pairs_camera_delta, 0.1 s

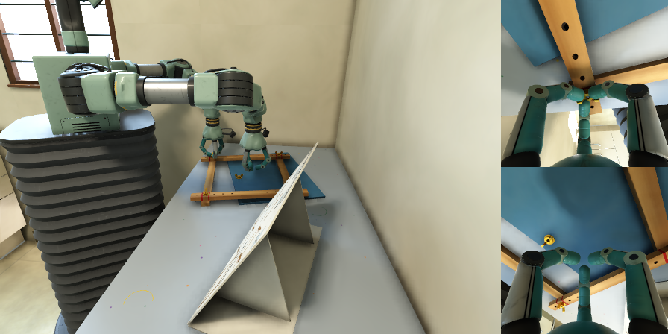R 11 8 1045, 1 90 43, 45 38 -81, 14, tips 0 -16 133, 13 7 133, -13 7 133. L -167 -46 1262, -3 91 41, 31 40 -86, 10, tips 0 15 131, 8 -5 130, -12 -8 132. Base. Camera 500, 1 -91 -41

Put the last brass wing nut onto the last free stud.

R: position x=-38 y=-11 z=+20 rotation rx=+7.3 ry=+13.7 rz=-1.0 grip=+28 thumb thumb_x=+0 thumb_y=-14 thumb_z=+1 index index_x=+13 index_y=+8 index_z=+0 middle middle_x=-12 middle_y=+7 middle_z=+0 | L: position x=+0 y=+0 z=+0 rotation rx=+0.0 ry=-0.2 rz=-0.1 grip=-10 thumb thumb_x=+1 thumb_y=-8 thumb_z=-5 index index_x=-9 index_y=-4 index_z=-5 middle middle_x=+10 middle_y=+15 middle_z=-12 | base forward=+0 left=+0 turn_left=+0.0
